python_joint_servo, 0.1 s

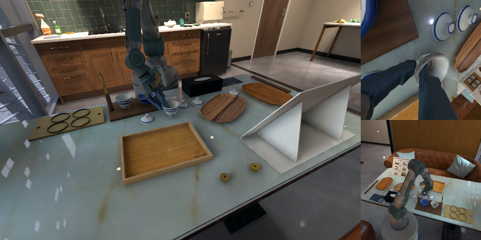R joints 48 28 124 57 35 -39, 424 -264 787, 42 25 -87, 75 44 49, 12. Torso joints 56. Base. Camera 988 -703 1187, -60 57 -56, 71 71 -3
arm.servo_j([0.844, 0.496, 2.173, 0.994, 0.609, -0.674])
arm.gripper.move(0.012)
torso.move(0.056)
base.move(0.000, 0.000, 0.000)

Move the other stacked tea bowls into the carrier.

arm.servo_j([0.844, 0.496, 2.173, 0.993, 0.609, -0.673])
arm.gripper.move(0.000)
